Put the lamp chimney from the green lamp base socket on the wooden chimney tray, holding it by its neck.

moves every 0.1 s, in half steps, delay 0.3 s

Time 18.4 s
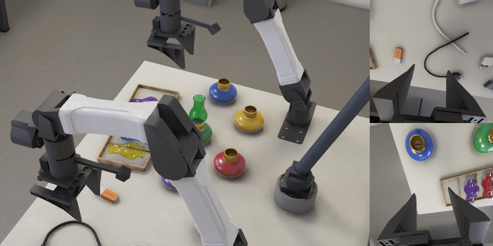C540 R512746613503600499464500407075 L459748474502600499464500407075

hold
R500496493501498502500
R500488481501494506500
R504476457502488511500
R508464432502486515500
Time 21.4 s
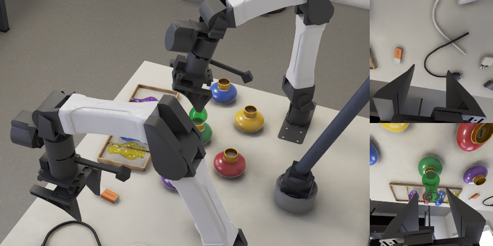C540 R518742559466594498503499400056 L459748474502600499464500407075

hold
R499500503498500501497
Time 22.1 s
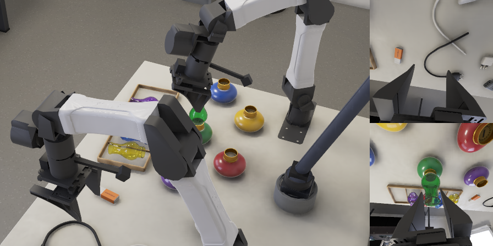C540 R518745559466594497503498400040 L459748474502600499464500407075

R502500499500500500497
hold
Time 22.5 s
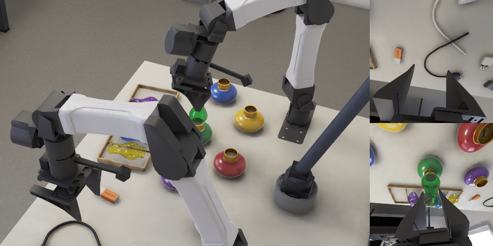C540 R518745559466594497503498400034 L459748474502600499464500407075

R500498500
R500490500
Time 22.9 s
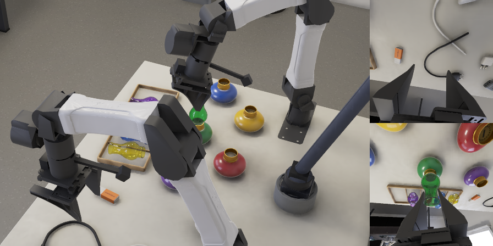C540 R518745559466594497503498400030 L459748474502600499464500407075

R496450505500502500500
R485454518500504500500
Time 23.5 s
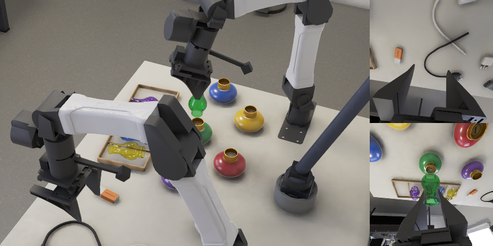C540 R516735561466594498502498400030 L459748474502600499464500407075

R428496589500514500500
R431496590500514500500
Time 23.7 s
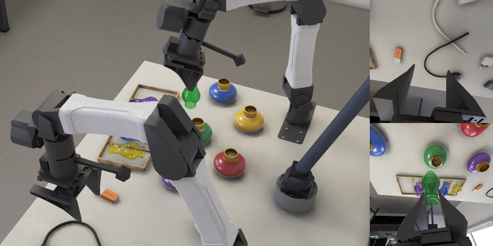C540 R512733566466594499499498400030 L459748474502600499464500407075

R435504589500514500500
R443528582500514500500
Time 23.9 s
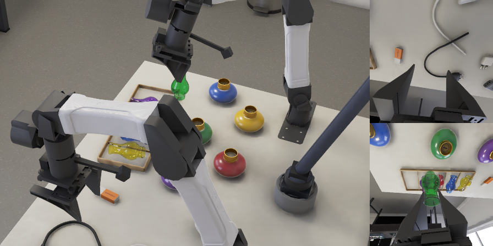C540 R503733577466594500494498400030 L459748474502600499464500407075

R451552570499514498500
R468564548499514498500
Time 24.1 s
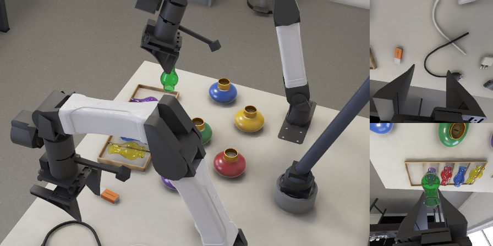C540 R496733585465594502489498401030 L459748474502600499464500407075

R482562528500512500500
R494548513500510500500
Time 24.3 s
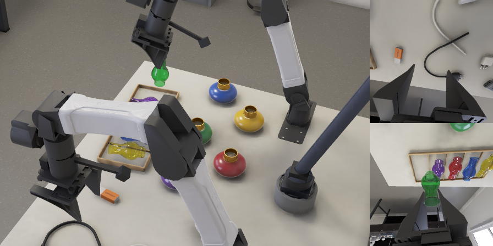C540 R491736593465594504484498401030 L459748474502600499464500407075

R498534504500508500500
R498520501
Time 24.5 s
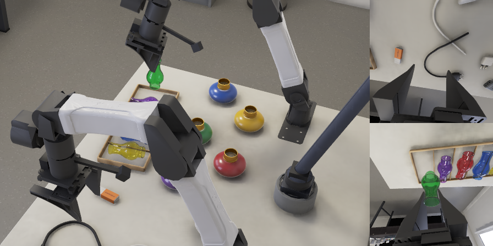C540 R488743597466594505480498402030 L459748474502600499464500407075

hold
hold
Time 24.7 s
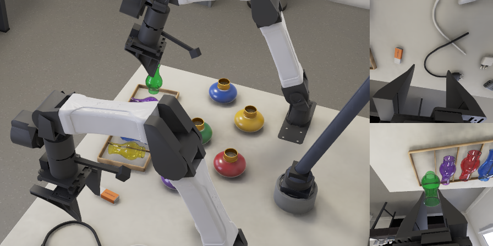C540 R487746598466594506478498403030 L459748474502600499464500407075

R501504502
R501510509
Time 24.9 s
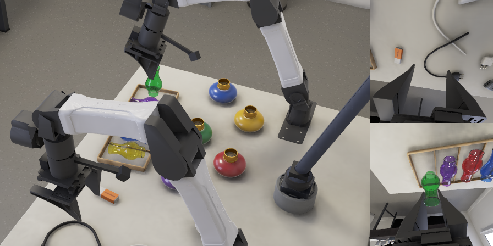C540 R487748598466594507476498403030 L459748474502600499464500407075

R502518515
R501522516
R502524511
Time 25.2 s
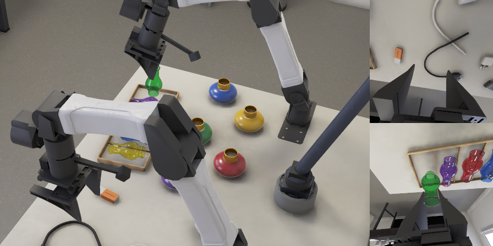C540 R487748598466594507476498403030 L459748474502600499464500407075

R501522506
R500518504
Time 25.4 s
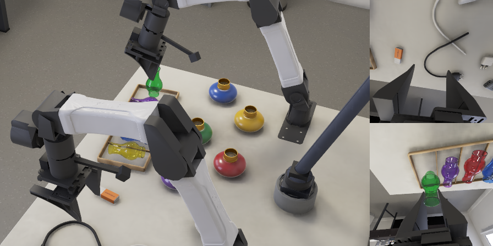C540 R488750600466594507476498403030 L459748474502600499464500407075

R501514502
R503512501
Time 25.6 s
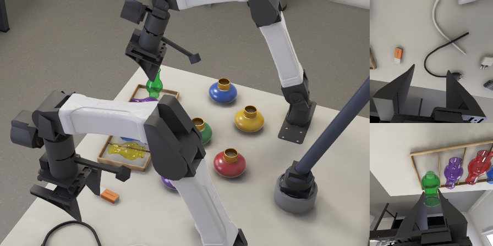C540 R488752601466594507476498403030 L459748474502600499464500407075

R506514501
hold
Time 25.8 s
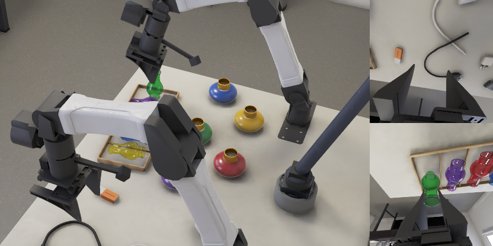C540 R488754601466594507476498403030 L459748474502600499464500407075

hold
hold
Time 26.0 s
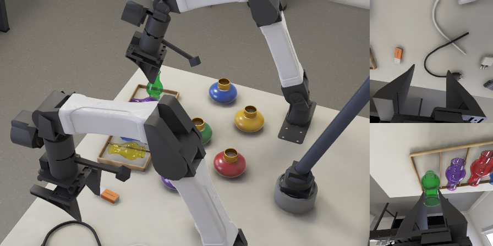C540 R488754601465593507476498403030 L459748474502600499464500407075

R507514500498500497526
hold
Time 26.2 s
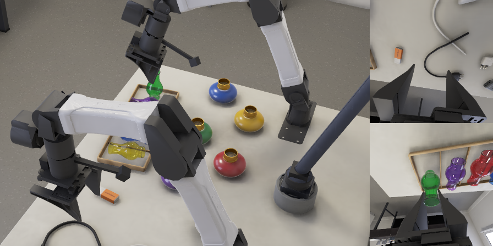C540 R487754601465593507476498403030 L459748474502600499464500407075

hold
hold
R504500500500500496513
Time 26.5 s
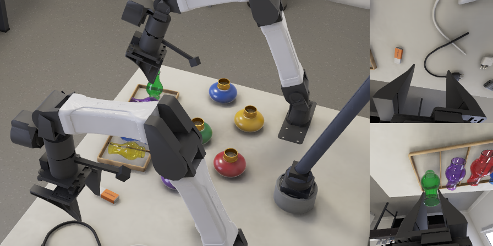C540 R487754601464593507476498403034 L459748474502600499464500407075

R504484500
R507456503
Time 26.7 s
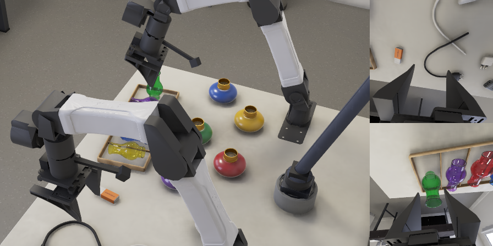C540 R488755601465593507475498403056 L459748474502600499464500407075

R508426502
R517412497501500502504
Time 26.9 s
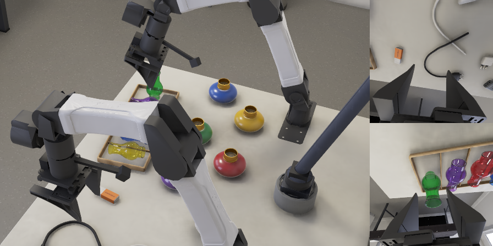C540 R488755601466594507476498403069 L459748474502600499464500407075

R529414494
R534430498
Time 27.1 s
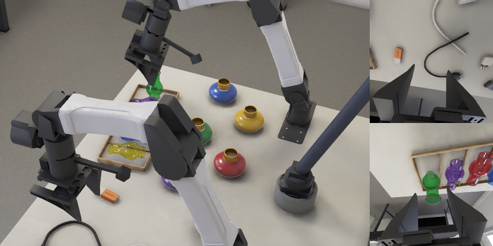C540 R489751601467594507475498403069 L459748474502600499464500407075

R527452498
R515472498
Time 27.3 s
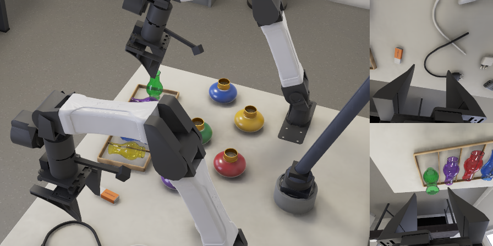C540 R490743600467594507476498403073 L459748474502600499464500407075

R508486502
hold
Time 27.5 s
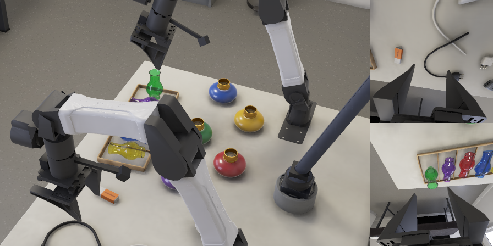C540 R494736600467594507475498403073 L459748474502600499464500407075

hold
hold
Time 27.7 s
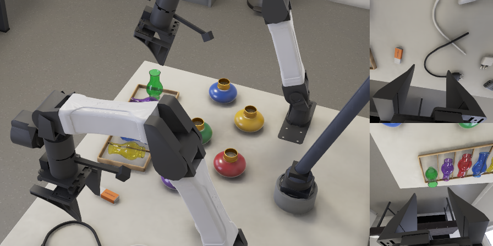C540 R495733600467594507475498403073 L459748474502600499464500407075

R500492500
hold
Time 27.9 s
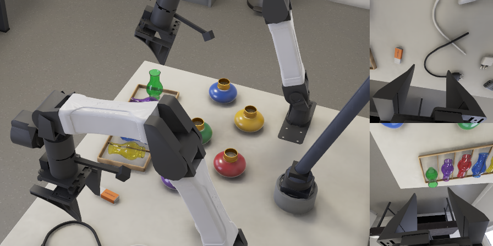C540 R496733600467594507475498403073 L459748474502600499464500407075

hold
hold
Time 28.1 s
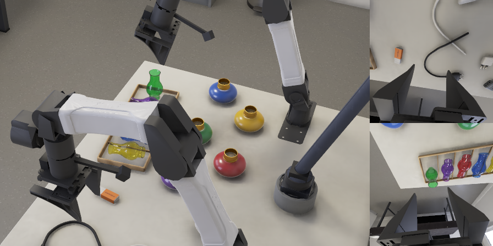C540 R496733600467594507475498403073 L459748474502600499464500407075

hold
hold
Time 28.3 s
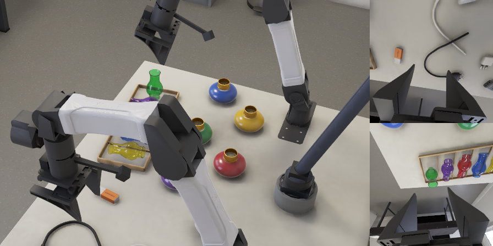C540 R496733600467594507476498403073 L459748474502600499464500407075

hold
hold
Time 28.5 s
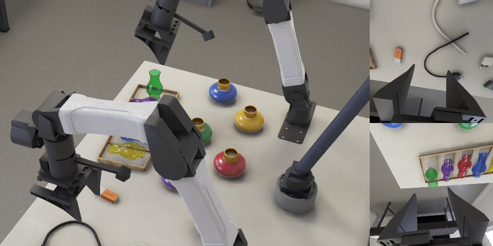C540 R496733600467594507475498403073 L459748474502600499464500407075

done
